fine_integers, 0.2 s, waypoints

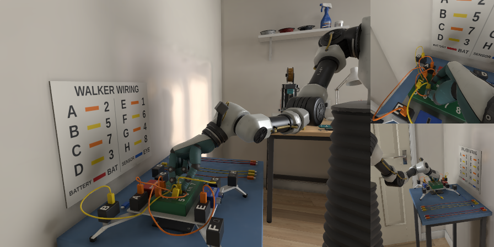R 729 -250 96, 49 30 -82, 60 -80 7, 0, tips 18 37 124, 16 58 126, 7 45 63, -10 43 56, -22 42 51. Base. Camera 1012 151 324, -60 -78 -16, -79 61 -4
72902,-25047,9578,-27221,-9448,-8882,0,1755,3680,12404,1605,5777,12561,693,4475,6307,-997,4284,5628,-2176,4206,5117,0,0,0

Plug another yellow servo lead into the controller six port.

72740,-24925,8589,-27230,-9407,-8676,0,1952,6923,10724,2278,2451,10727,685,4474,6347,-1008,4291,5621,-2119,4170,5129,8,-6,0
